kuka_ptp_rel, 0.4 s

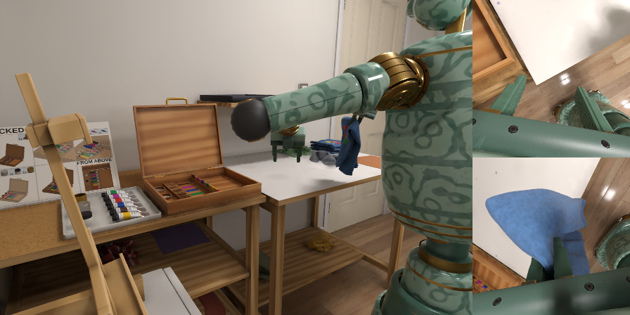R joints 98 35 -87 124 105 -108 -6, 447 -97 237, 37 5 -93, -70 -64 -32, 8. L joints 53 69 -55 133 87 -81 48, 425 237 161, 38 -28 -88, -58 -81 0, 70. Torso joints 332. Base. Camera -382 841 397, 87 -44 -23, -45 -89 0

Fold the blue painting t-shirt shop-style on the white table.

R: PTP_REL {A1 1.48, A2 1.28, A3 -1.48, A4 1.83, A5 -0.86, A6 1.45, A7 15.69}
R: GRIP(4.1)
